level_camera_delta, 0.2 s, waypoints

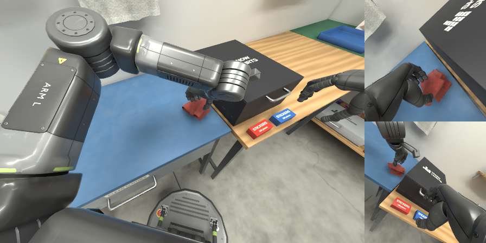R 354 261 223, -8 98 15, -44 -17 88, 57, tips 15 11 124, 21 83 125, 4 83 125, -13 83 122, -28 85 109. L 66 359 347, -4 100 9, 41 10 -91, 41, tips 15 -19 124, 21 -75 125, 4 -75 125, -13 -76 122, -27 -77 109. Base. Head 12 46. Camera 604, -3 82 58, 100 3 0

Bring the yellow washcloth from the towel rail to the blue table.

R500500500500500500500t500500500i500500500m500500500r500500500l500500500 L494478494494501498505t500504500i500497500m500497500r500497500l500496500
